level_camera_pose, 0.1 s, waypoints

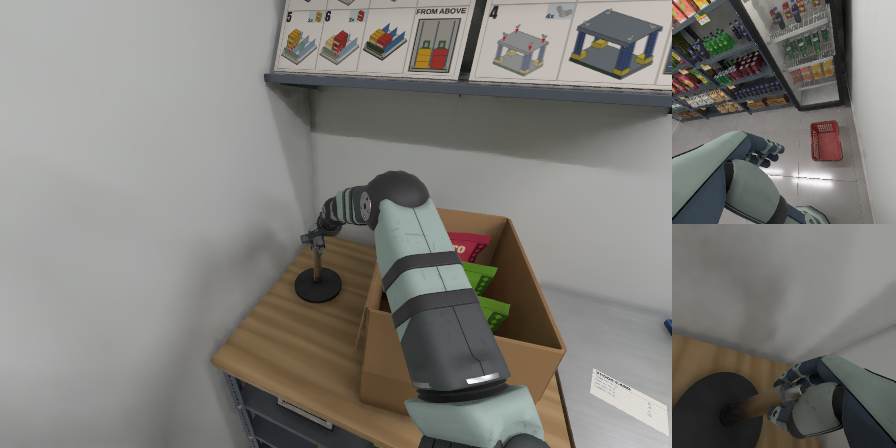R -50 519 658, 1 100 -2, -45 2 89, 15, tips 9 34 103, 20 63 105, 2 61 105, -11 56 103. L -432 116 -337, -30 93 21, -29 -30 91, 81, tips 13 10 103, 18 -89 104, 3 -89 105, -11 -90 102. Base. Head -47 33. Camera 1575, 0 54 84, 100 0 0
R488630414501600498455502589015t500500500i500500500m500500500r500500500 L392529166470593521471470591081t500500500i500500500m500500500r500500500 B500500500 E500500

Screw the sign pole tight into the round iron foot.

R487630415502600498465502594000t509530482i497478493m501489497
